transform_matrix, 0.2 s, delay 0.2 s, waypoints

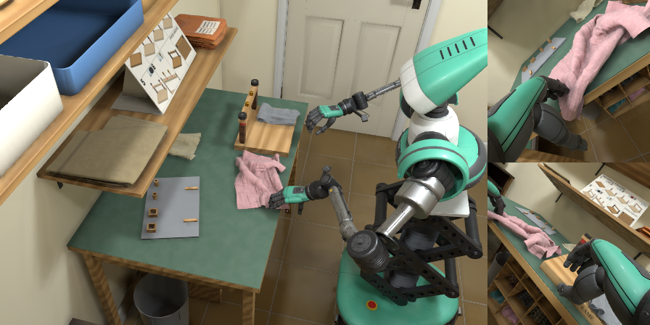R 444 -230 94, 49 31 -81, 69 43 58, 30, tips 15 24 124, 21 69 125, 4 69 125, -13 69 122, -28 71 109. L 486 133 2, 22 1 -98, -98 0 -22, 92, tips 15 7 124, 21 -100 125, 4 -101 125, -12 -101 121, -28 -99 105. Base. Camera 348 1297 1286, 19 -71 -67, -97 -26 0
right matrix: -0.532 0.690 0.492 0.444 0.847 0.432 0.310 -0.230 0.001 0.581 -0.814 0.094; gripper: 0.030; thumb: 0.015 0.024 0.124; index: 0.021 0.069 0.125; middle: 0.004 0.069 0.125; ring: -0.013 0.069 0.122; little: -0.028 0.071 0.109
left matrix: -0.002 -0.976 0.216 0.486 -1.000 0.004 0.007 0.133 -0.008 -0.216 -0.976 0.002; gripper: 0.092; thumb: 0.015 0.007 0.124; index: 0.021 -0.100 0.125; middle: 0.004 -0.101 0.125; ring: -0.012 -0.101 0.121; little: -0.028 -0.099 0.105
base: 0.000 0.000 0.000

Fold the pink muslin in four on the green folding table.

right matrix: -0.536 0.689 0.489 0.444 0.845 0.435 0.312 -0.229 0.002 0.580 -0.815 0.094; thumb: 0.015 0.023 0.124; ring: -0.012 0.069 0.122; little: -0.028 0.072 0.110
left matrix: -0.002 -0.976 0.216 0.500 -1.000 0.003 0.007 0.134 -0.007 -0.216 -0.976 0.002; gripper: 0.094; thumb: 0.015 0.006 0.124; middle: 0.004 -0.105 0.125; ring: -0.013 -0.101 0.121; little: -0.028 -0.101 0.105
base: -0.001 0.001 0.000
